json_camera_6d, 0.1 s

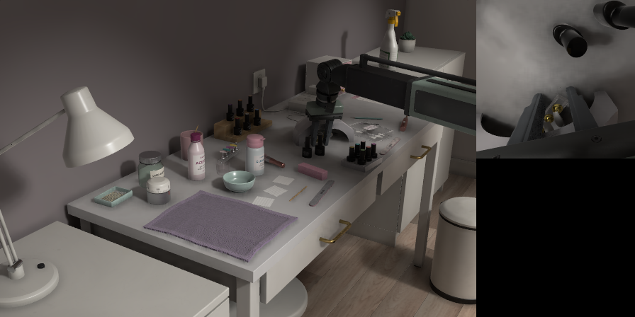R 269 -56 1988, -6 83 56, -97 9 -23, 32. Camera 709, 0 -93 -38
{"arm": {"position": [0.269, -0.056, 1.988], "rotation": [0.238, 0.557, -0.796, -0.970, 0.088, -0.229], "gripper": 0.032}}

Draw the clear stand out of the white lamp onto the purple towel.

{"arm": {"position": [0.278, -0.056, 1.989], "rotation": [0.178, 0.562, -0.808, -0.983, 0.064, -0.172], "gripper": 0.033}}
